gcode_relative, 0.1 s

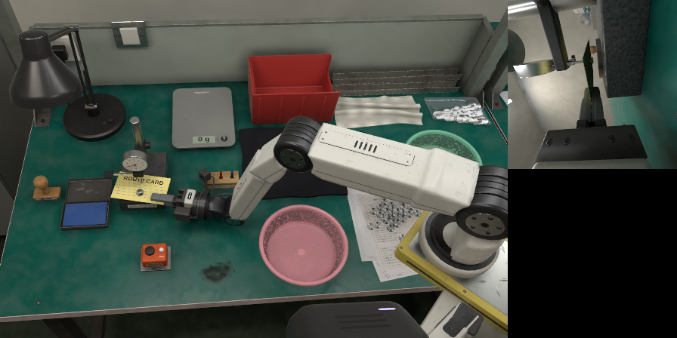R 696 217 809, 86 52 0, 0 0 -100, 0. Camera 153 566 1806, 35 -46 -81, -76 -64 4

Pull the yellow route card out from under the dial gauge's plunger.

G91 G1 X-0.2 Y3.7 Z0.2 A0.0 B0.0 C-2.4 S0.3
